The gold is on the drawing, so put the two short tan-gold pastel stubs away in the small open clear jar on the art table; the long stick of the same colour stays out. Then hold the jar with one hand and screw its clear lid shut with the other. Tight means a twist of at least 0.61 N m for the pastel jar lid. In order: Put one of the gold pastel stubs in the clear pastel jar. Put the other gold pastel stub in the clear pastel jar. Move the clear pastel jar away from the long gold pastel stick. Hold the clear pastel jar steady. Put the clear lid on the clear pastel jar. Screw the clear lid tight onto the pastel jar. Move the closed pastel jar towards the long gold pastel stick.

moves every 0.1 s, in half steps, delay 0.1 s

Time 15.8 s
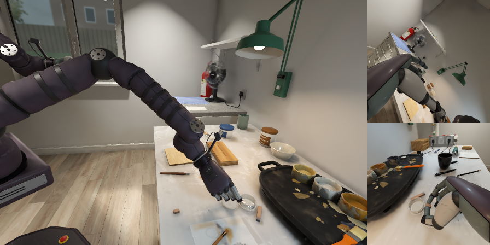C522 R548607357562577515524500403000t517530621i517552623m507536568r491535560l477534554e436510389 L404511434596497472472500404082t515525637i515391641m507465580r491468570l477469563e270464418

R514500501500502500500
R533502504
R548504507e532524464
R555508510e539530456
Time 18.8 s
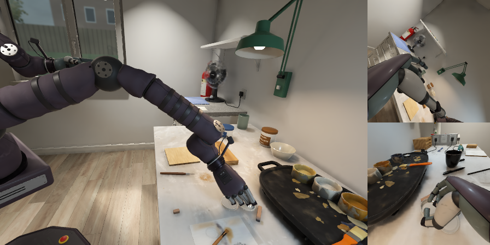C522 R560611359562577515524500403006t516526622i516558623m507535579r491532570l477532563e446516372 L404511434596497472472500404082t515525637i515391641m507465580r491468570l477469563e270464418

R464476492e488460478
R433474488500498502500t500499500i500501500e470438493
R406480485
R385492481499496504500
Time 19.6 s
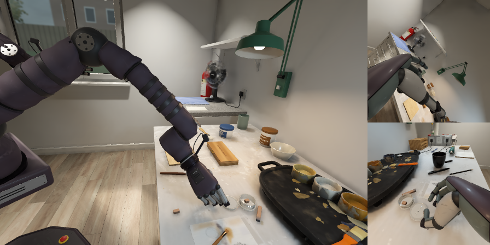C522 R535608355560578516526500403010t516523621i516561623m507535579r491532570l477532563e437499371 L404511434596497472472500404082t515525637i515391641m507465580r491468570l477469563e270464418

R363504476498496502500e446458538
R363504474e449460530
R365502476499498504500e454460515
R367502476499498504500
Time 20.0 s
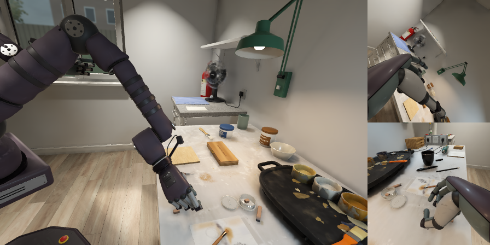C522 R514609351559579517528500404010t516523621i516561623m507535579r491532570l477532563e428491377 L404511434596497472472500404082t515525637i515391641m507465580r491468570l477469563e271464418

R374502478
R391504481500498502500
R416502487
R448500491500498500500
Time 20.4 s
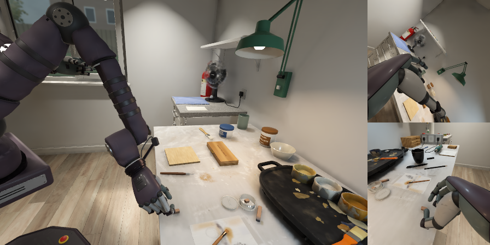C522 R494610347557580518530500404010t516523621i516561623m507535579r491532570l477532563e422485376 L404511434596497472472500404082t515525637i515391641m507465580r491468570l477469563e271464418

R473500495
hold
hold
hold
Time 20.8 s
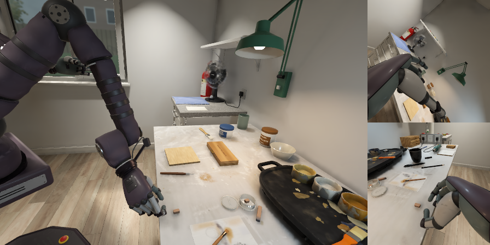C522 R490610347557580518530500405010t516523621i516561623m507535579r491532570l477532563e421484375 L404511434596497472472500404082t515525637i515391641m507465580r491468570l477469563e271464418

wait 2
R506500499
R516504499
R533512502500502500500
R545518504
R547524503500502500500
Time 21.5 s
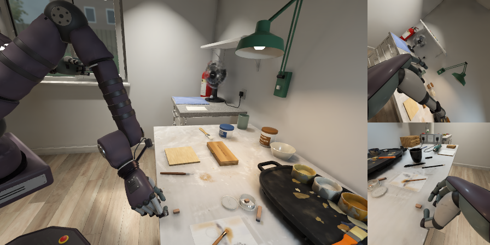C522 R492611347557580518530500405010t516523621i516561623m507535579r491532570l477532563e422485376 L404511434596497472472500404082t515525637i515391641m507465580r491468570l477469563e271464418

R543528502500502500500
R529530503
R519530503
R508524501
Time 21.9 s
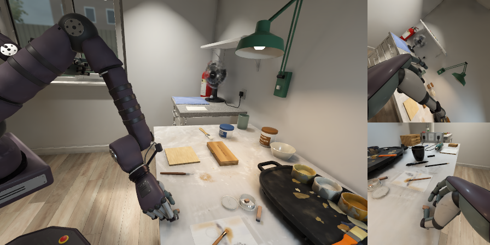C522 R499615347557580517529500404010t516523621i516561623m507535579r491532570l477532563e427491379 L404511434596497472472500404082t515525637i515391641m507465580r491468570l477469563e271464418

R504518499
hold
hold
hold
